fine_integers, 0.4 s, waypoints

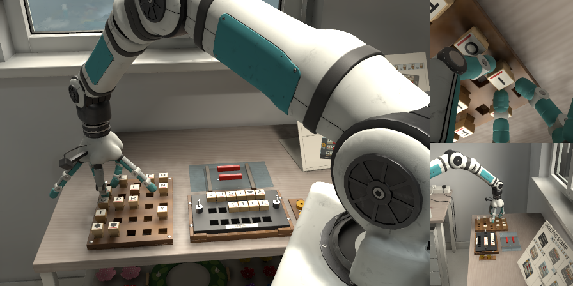R 672 -279 779, 0 0 -100, 48 -88 0, 31, tips 0 -23 147, 113 -36 129, 14 19 146, -14 19 146, -113 -36 129. Base. Camera 100 367 1350, 35 -80 -48, -92 -40 -1
67223,-27879,77940,-30395,-7830,47,3095,0,-2331,14656,11252,-3629,12923,1404,1928,14618,-1401,1858,14618,-11284,-3638,12895,0,0,0

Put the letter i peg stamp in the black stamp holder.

67168,-27887,77781,-30400,-7840,13,2250,0,-1800,14657,11261,-3624,12916,1204,1678,14618,-1150,1608,14618,-11294,-3633,12885,12,-1,0
